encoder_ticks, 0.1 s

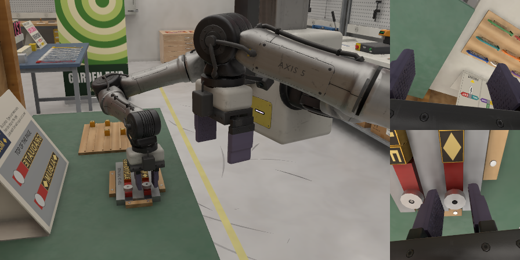R joints 72 32 -93 126 71 -89 12, 363 -82 43, 0 0 -100, -99 15 0, 34. L joints 106 70 -82 125 108 -106 57, 380 331 310, 0 0 -100, 0 100 0, 94. Torso joints 330. Base. Camera 706 846 551, -44 -83 -34, -88 47 0
2865,2417,994,3477,2851,1037,2186,34,3254,2849,1118,3468,3280,845,2701,94,330,0,0,2048

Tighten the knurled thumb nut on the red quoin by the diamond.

2895,2414,961,3477,2861,1062,1860,34,3254,2849,1118,3468,3280,845,2701,94,330,0,0,2048
